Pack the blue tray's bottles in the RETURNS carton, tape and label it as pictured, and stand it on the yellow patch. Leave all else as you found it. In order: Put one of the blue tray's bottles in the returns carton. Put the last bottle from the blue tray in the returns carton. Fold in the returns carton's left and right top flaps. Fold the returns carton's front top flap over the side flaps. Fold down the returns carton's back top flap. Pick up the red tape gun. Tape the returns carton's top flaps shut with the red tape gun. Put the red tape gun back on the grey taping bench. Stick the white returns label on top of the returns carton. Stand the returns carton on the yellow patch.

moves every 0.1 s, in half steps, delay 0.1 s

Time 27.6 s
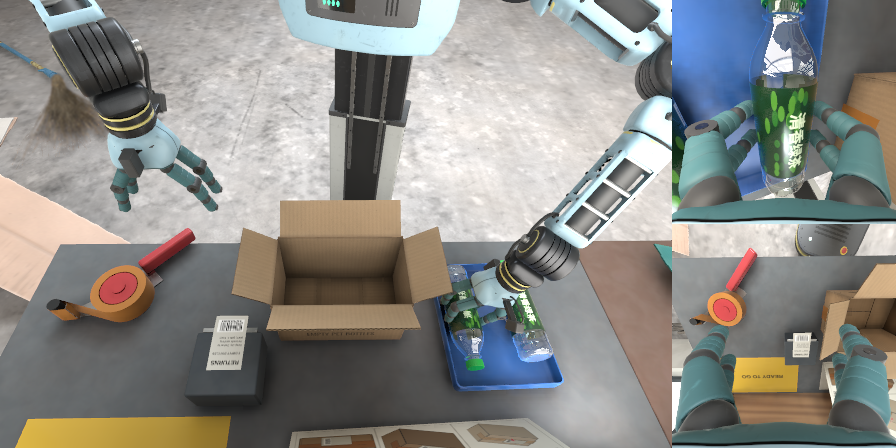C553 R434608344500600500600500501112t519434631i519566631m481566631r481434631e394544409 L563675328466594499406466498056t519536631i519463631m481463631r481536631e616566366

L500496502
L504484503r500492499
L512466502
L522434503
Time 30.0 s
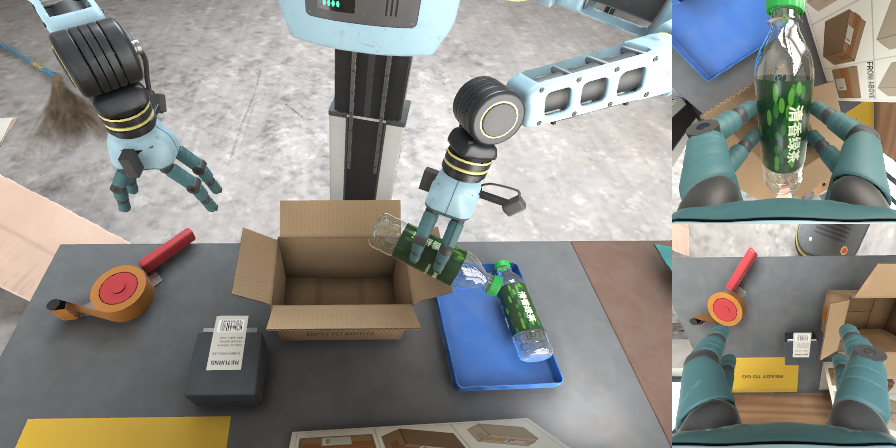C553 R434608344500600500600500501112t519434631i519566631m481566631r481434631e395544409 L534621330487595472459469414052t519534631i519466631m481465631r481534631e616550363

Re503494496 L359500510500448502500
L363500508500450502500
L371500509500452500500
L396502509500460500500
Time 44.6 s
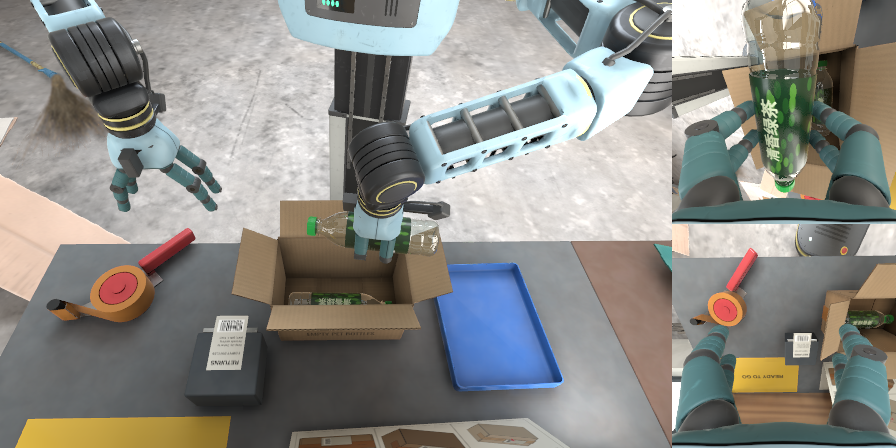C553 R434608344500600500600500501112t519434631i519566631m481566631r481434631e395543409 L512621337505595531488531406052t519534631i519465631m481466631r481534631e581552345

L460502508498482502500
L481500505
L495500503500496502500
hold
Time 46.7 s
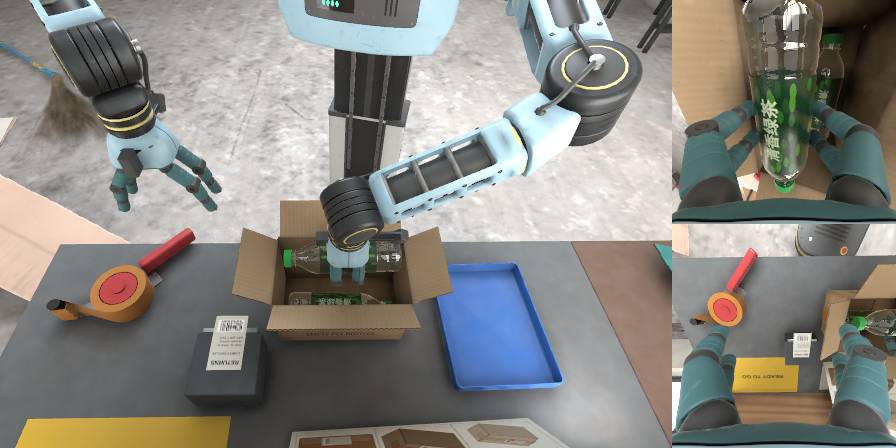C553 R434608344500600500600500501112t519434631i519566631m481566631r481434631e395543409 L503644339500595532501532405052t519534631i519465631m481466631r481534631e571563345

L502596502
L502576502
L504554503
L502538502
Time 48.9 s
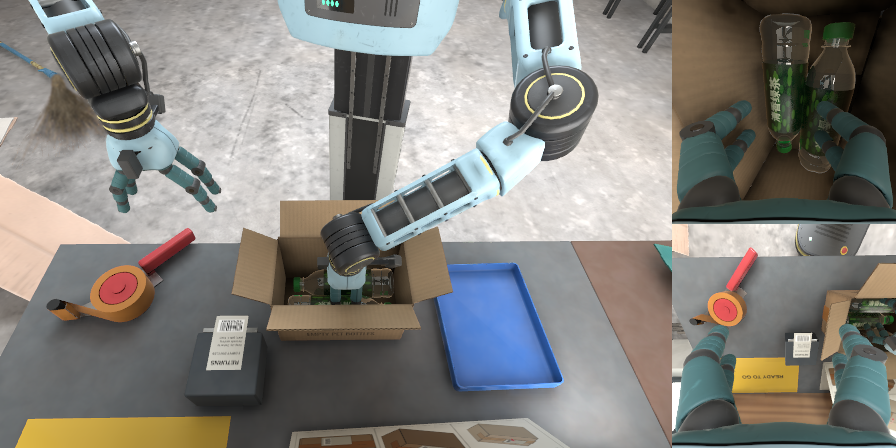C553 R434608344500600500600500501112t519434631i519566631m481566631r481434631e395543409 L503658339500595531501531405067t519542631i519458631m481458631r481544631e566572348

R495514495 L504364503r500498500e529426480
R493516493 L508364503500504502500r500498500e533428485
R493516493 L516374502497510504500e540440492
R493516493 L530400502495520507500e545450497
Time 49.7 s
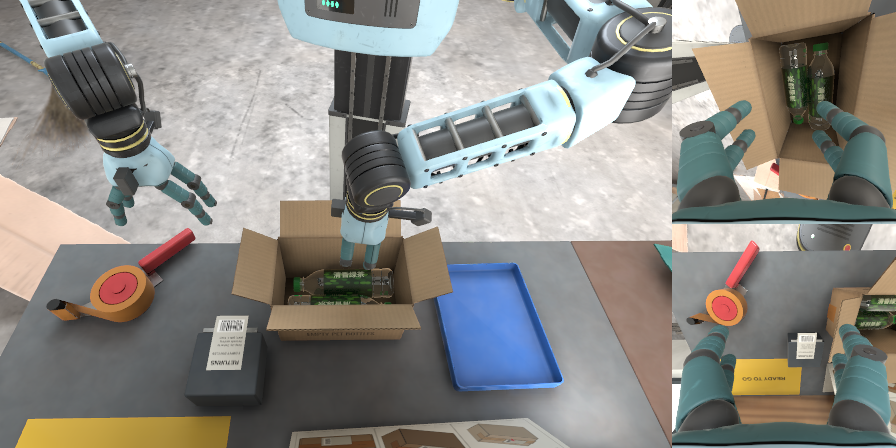C553 R431613341500600501600500501112t519434631i519566631m481566631r481434631e395545408 L510627338499597525484524404067t519542631i519458631m481458631r481542631e581554345

R493516493 L569480500484548516500
R493516493 L569480500481548517500
R493516493 L569480500484548516500
R491516493 L569480500484548516500
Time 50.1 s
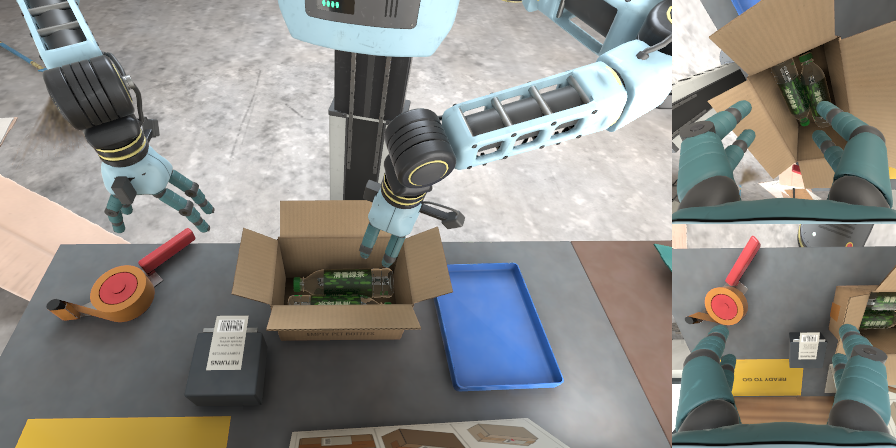C553 R430616340500600500600500501112t519434631i519566631m481566631r481434631e396546407 L520624338495599516458513410067t519542631i519458631m481458631r481542631e593551348

R491516493 L569480500484548516500
R491516493 L569484500482548515500
R491516493498500502500 L569490500482548515500
R493516493 L569498500482548515500
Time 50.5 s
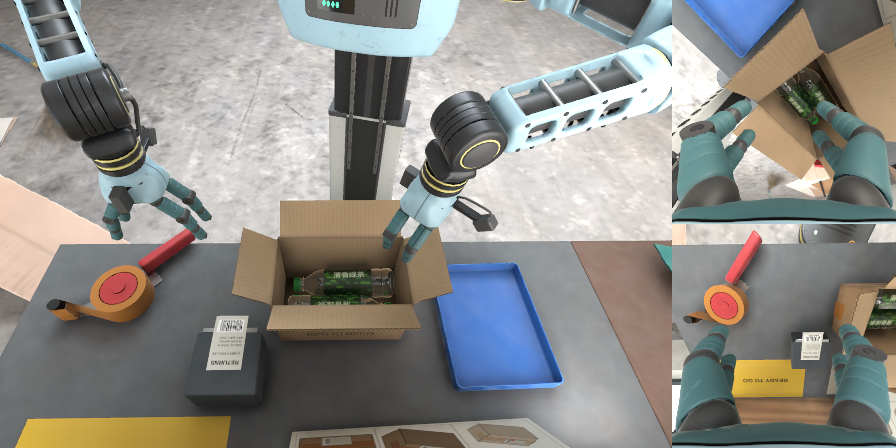C553 R428619338500600501600500501112t519434631i519566631m481566631r481434631e396547406 L531621337489599509436500424067t519542631i519458631m481458631r481542631e606550355

R493516493 L569506500484546516500
R491516493 L569512500484546516500
R491516493 L569516500484548516500
R491516493 L569516500481548517500
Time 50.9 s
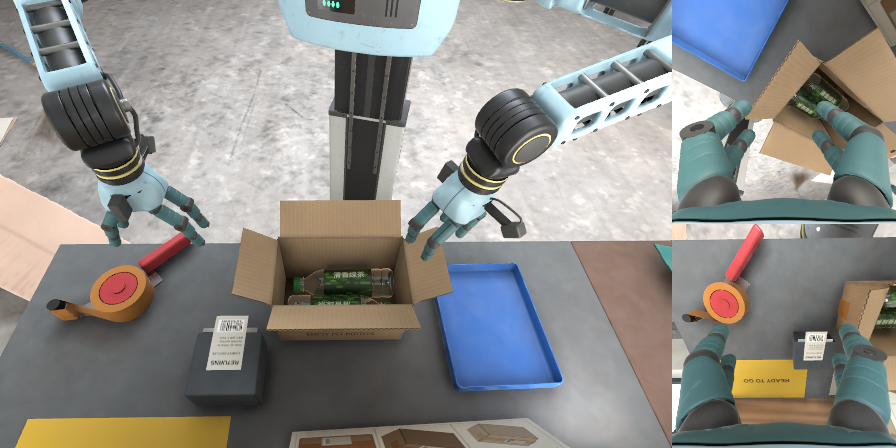C553 R427621337500600500600500501112t519434631i519566631m481566631r481434631e397548405 L541622337482598504419487443067t519542631i519458631m481458631r481542631e618551365

R491516493 L569518500482548515500
R491516495 L569518500482548515500
R491516495 L569518498482548515500
R491516495 L567516498484546516500
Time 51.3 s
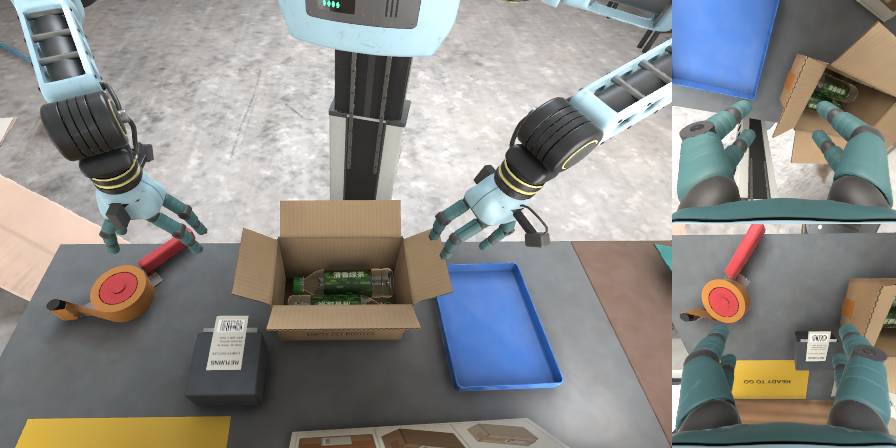C553 R426624336500600500600500501112t519434631i519566631m481566631r481434631e397549404 L551625336473596500409475467067t519542631i519458631m481458631r481542631e627552376

R491514493 L567516498484546516500
R493512495 L557514500486540514500
R495510495 L546512501488532510500
R496508499 L530506500491522507500
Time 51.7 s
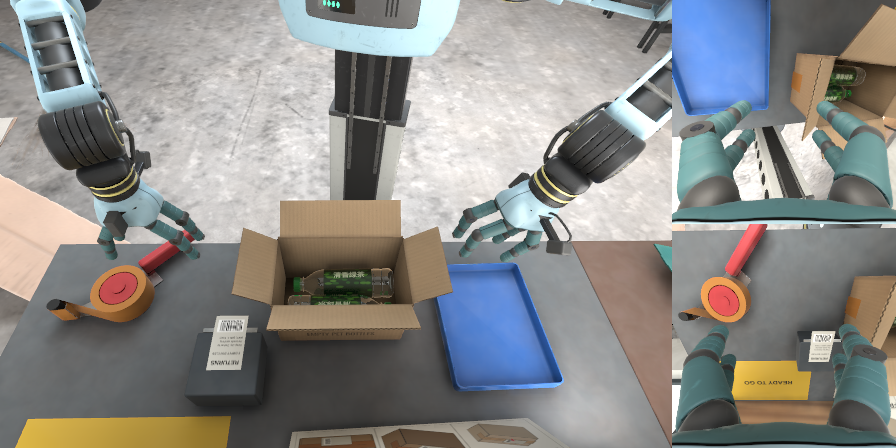C553 R424626334500600500600500501112t519434631i519566631m481566631r481434631e398550404 L561628336465594500407465491067t519542631i519458631m481458631r481542631e632551386

R496504499
hold
L502500502
hold
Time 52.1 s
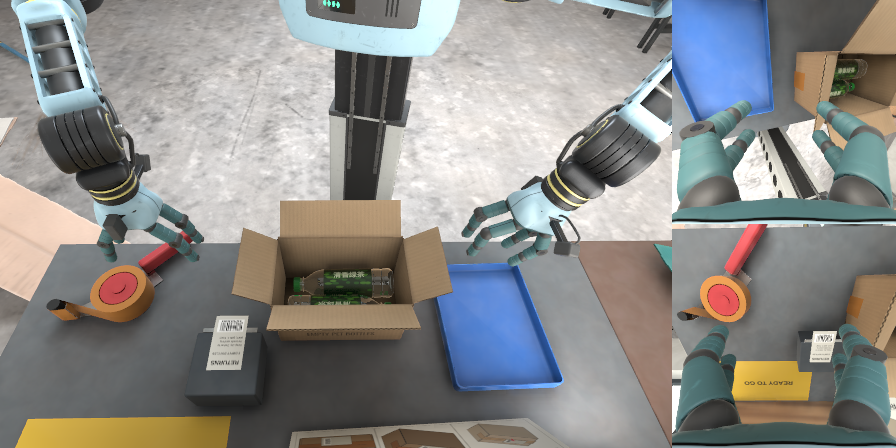C553 R424627334500600500600500501112t519434631i519566631m481566631r481434631e398551403 L564628335462593499407462499067t519542631i519458631m481458631r481542631e633551389

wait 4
L497498504
hold
hold
L498498502
hold
hold
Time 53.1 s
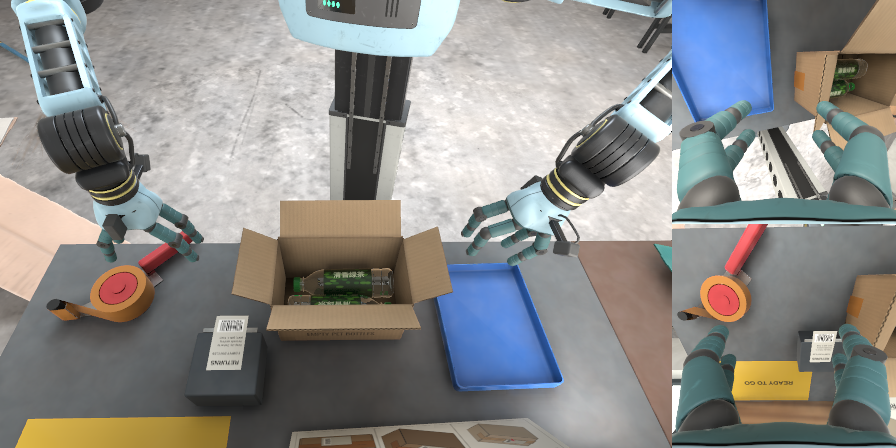C553 R424627334500600500600500501112t519434631i519566631m481566631r481434631e398551403 L564628336463593499407463499067t519542631i519458631m481458631r481542631e633551389

hold
Rt500498499i500502499m500502499r500498499
Rt500491496i500510496m500510496r500490496
Rt500481489i500520489m500520489r500480489
Rt500476484i500524484m500524484r500476484
Rt500480486i500520485m500520485r500480485
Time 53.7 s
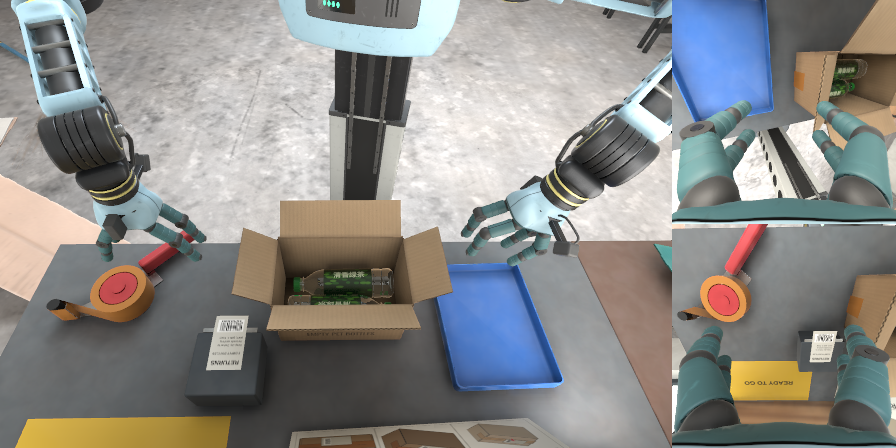C553 R424627334500600500600500501112t519425627i519574628m481574628r481426628e398551403 L564628335463593499407463499067t519542631i519458631m481458631r481542631e633551389

hold
hold
hold
hold
R506512503t500502502i500497503m500497503r500503503 L498512502
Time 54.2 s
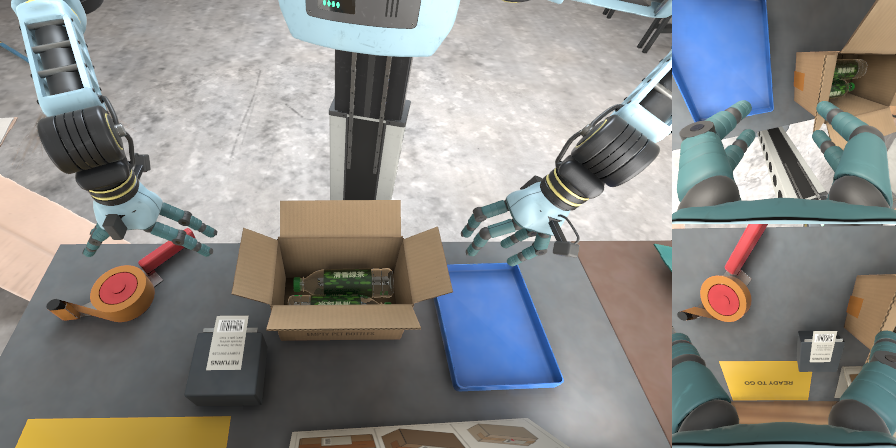C553 R424627334500600500600500501112t519405613i519593614m481593614r481407614e398551403 L564628335463593499407463499067t519542631i519458631m481458631r481542631e633551389

R514526504t500509507i500486511m500486511r500514511 L495528503
R524552503t500503502i500496503m500496503r500504503 L492554503
R534570505t500509506i500484510m500484510r500516510 L490572501
R540580504t500500499i500504496m500504496r500496496 L488580502
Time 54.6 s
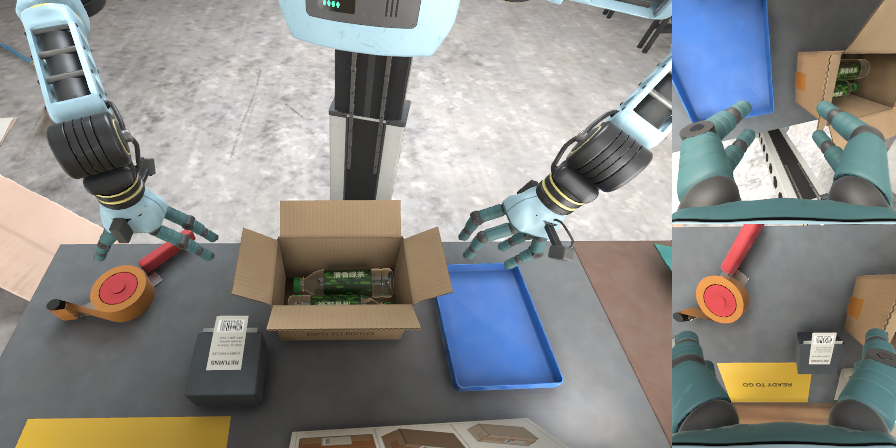C553 R425630334500600500600500501112t519411618i519585621m481585621r481415621e399552402 L563632335463593499407463499067t519542631i519458631m481458631r481542631e633552387

R542578506500500498500t500506504i500493504m500493504r500507504 L486576502
R538558506t500497498i500508494m500508494r500492494 L482556501e481512463
R534536505 L479532503500500500500e484504469
R534506505 L471502502
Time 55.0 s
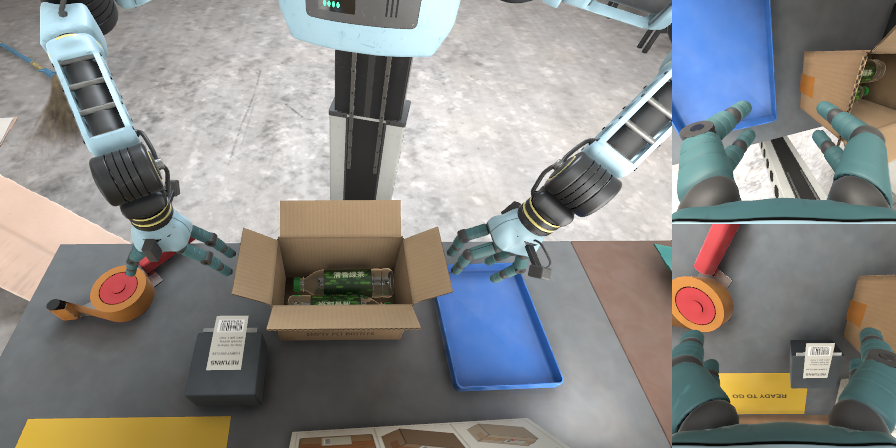C553 R431642334500600500600500501112t519415620i519582622m481582622r481418622e402558399 L561644335463593500407463499067t519542631i519458631m481458631r481542631e630554382

R536482503 L463480503
R544464502m500501499r500499499 L451462503
R550454501500500500500 L441454501
R558456503 L433454502500500498500
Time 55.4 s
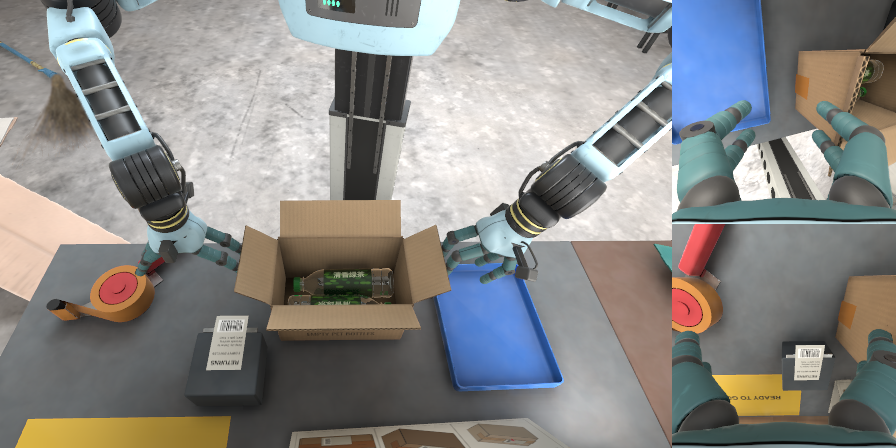C553 R437642334500600500600500501112t519411617i519588618m481588617r481411617e404558397 L556643335463593500407463499067t519541631i519458631m481458631r481541631e628554378

R564462503m500501499 L425460501499500494500
R572476503 L421470501501500482500
R574492503i500502498 L419478502500500470500
R574512503 L421490501500500460500r500502501
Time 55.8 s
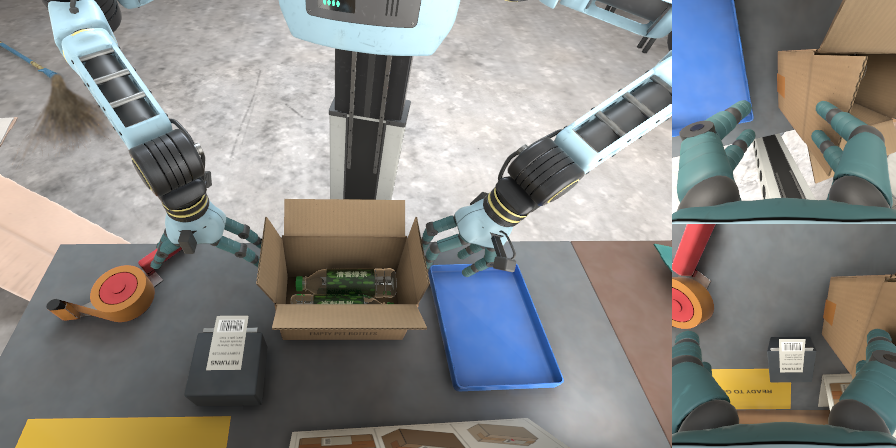C553 R447636334500600500600500501112t519411617i519587618m481587618r481412617e406555394 L545637335466594500406466499066t519540631i519458631m481458631r481541631e624554372

R570528504i500503497m500503498 L425502501498500455500t500502500e392498399
R560544505i500504497 L431520500498500455500t500503500e382500406
R550556503i500504497m500504497 L441536501500500462500r500503500
R536562503i500504497 L455552502500500472500t500503500r500504500
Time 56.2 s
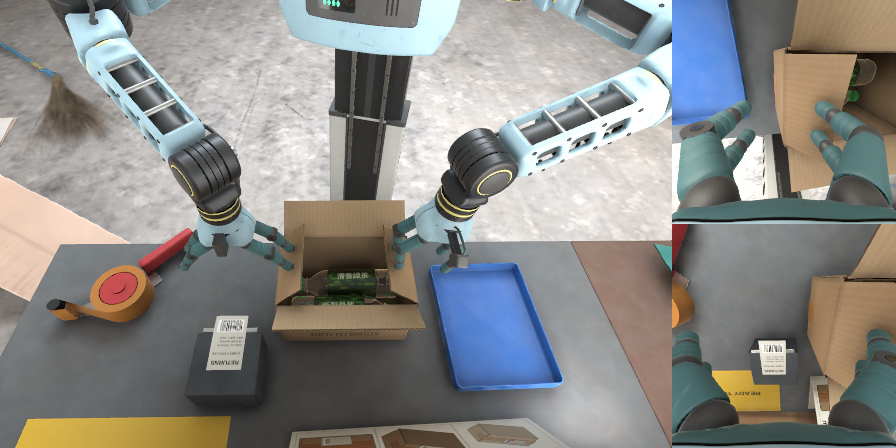C553 R458639334500600500600500501112t519411617i519587618m481587618r481412617e412558390 L534636335487599500401487499065t519540631i519458631m481458631r481539632e609554357

R524562503i500502499m500504497 L469558504t500503500
R514548504i500502499m500504497 L483552504499500492500r500504500
R508532503 L493536503t500499500r500505500
R504514503m500501499 L500518502
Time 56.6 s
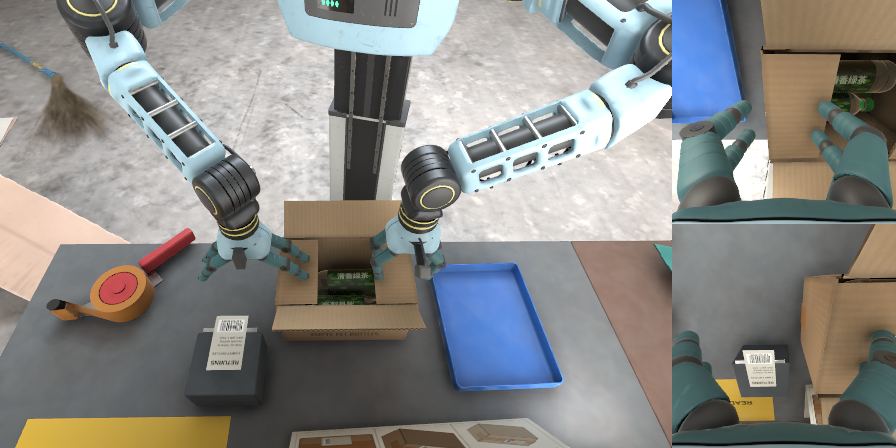C553 R462648334501600501600499501112t519411617i519590616m481591616r481412617e416563388 L529644335499600501400499499069t519543631i519458631m481458631r481541631e597557350

R500496502i500499501 L500496502
R498466502i500498501m500499501e494476499 L500466502r500502499
R498434502 L500434500
R500406502i500497502m500498501 L500406500t500499500r500500499
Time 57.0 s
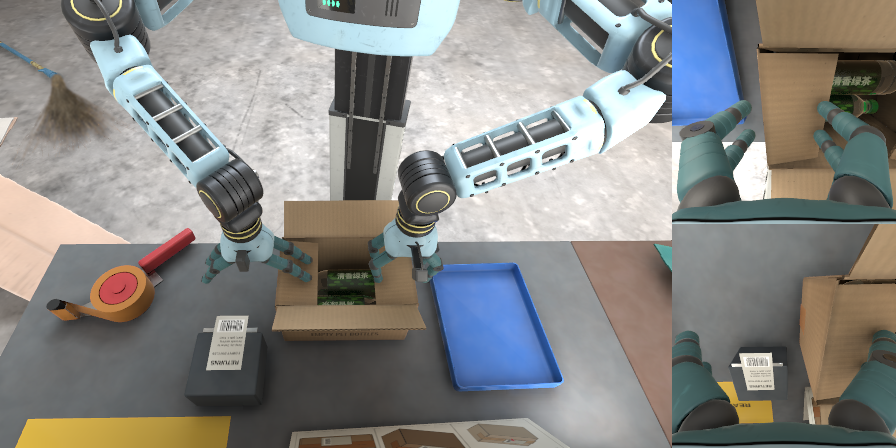C553 R463649335501600500600499501112t519411617i519591616m481591615r481412617e416563387 L528645335499600500400499499068t519542631i519458631m481458631r481544631e596558350

R505390505498500502500 L499392494t500499500r500498500
R525398508494500501500i500498501m500498501 L490398474498500500500
R549418513490500501500i500499500 L479418448494500499500r500498501
R578448518484500502500i500501500 L464448418492500499500
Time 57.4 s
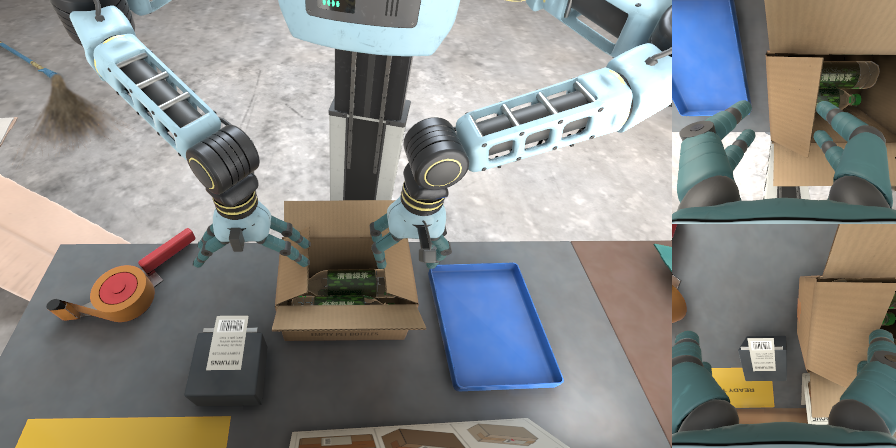C553 R464634335500600499600500501112t519411617i519588617m481588618r481412617e413555388 L528631334499600500400499499067t519541631i519458631m481458631r481543631e599552351

R600472523478500501500i500502499 L453470392490500499500r500499500
R614486525474500500500 L445486379488500498500e418494470
R622490526472500498500 L444492371486500500500
R623492528472500498500e562498465 L444494371486500500500
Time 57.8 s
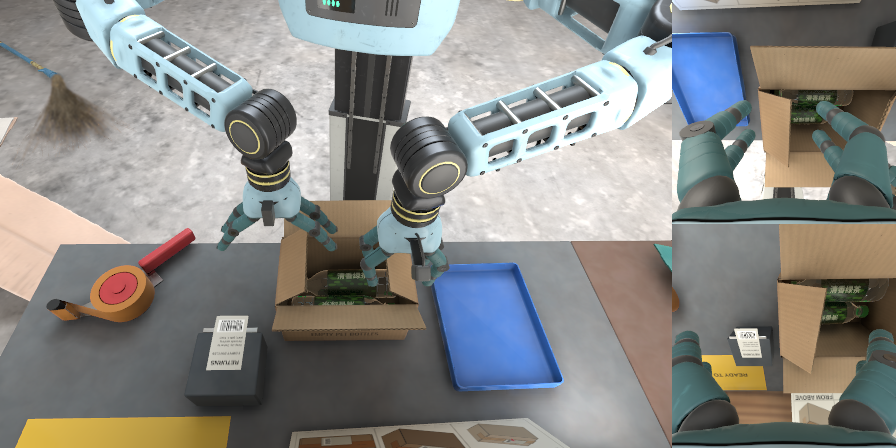C553 R477627337499599488600501501112t519411617i519589617m481588618r481412617e416552385 L522624319500600496400500499067t519541631i519458631m481458631r481542631e591550347

R617492527472500498500 L446494375486500502500
R599494525476498498500e558524474 L453496396488500500500
R576496519482498497500e540552488 L465498422488500500500
R547498513488500498500e521552497 L477498452
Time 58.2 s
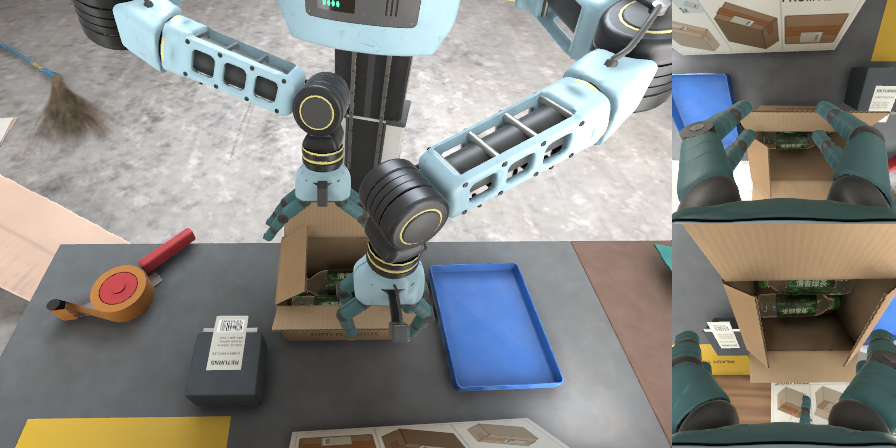C553 R495626340499597474600501500112t519411617i519589617m481587618r481412617e426552380 L513623299500599490400500499067t519541631i519458631m481458631r481542631e577550344

R523498507e508536501
Re504516501
hold
hold
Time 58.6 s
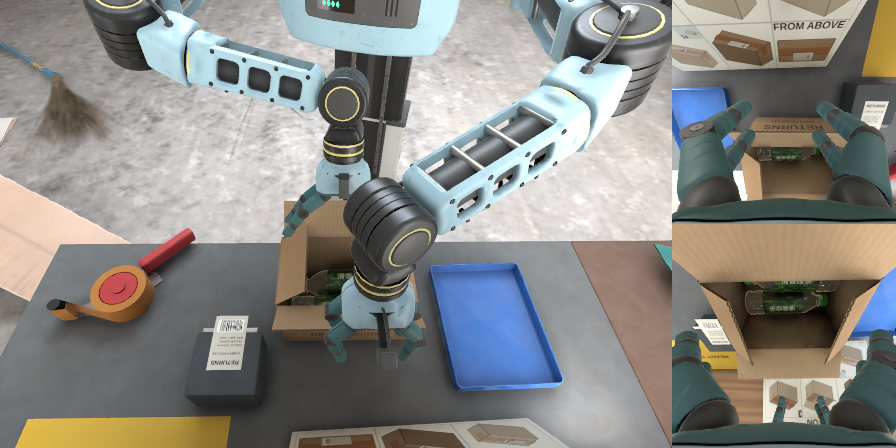C553 R501626341500595469600500500112t519411617i519589617m481587618r481412617e429559379 L510623293500599486400500499067t519541631i519458631m481458631r481542631e571551344

hold
R500508502 L502512500
R500518502 L502530498
R502534502 L505558495
